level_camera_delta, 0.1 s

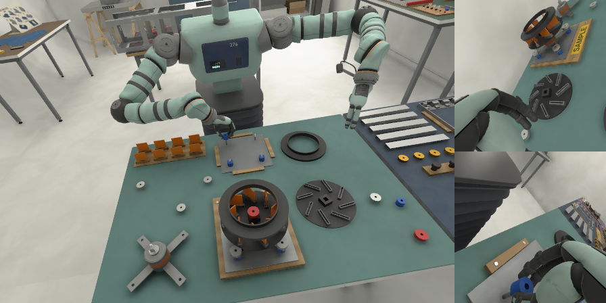R -69 592 744, 0 100 0, 95 0 30, 13, tips 13 26 104, 21 52 105, 5 52 105. L 342 472 618, 0 100 0, 38 0 93, 40, tips 13 -13 104, 20 -66 105, 5 -65 105. Base. Camera 644, -7 67 74, 99 10 0

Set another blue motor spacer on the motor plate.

R500506500499500500487t502515495i498493498m500492496 L500500500500500500501t500500500i500500500m500500500 B500500500
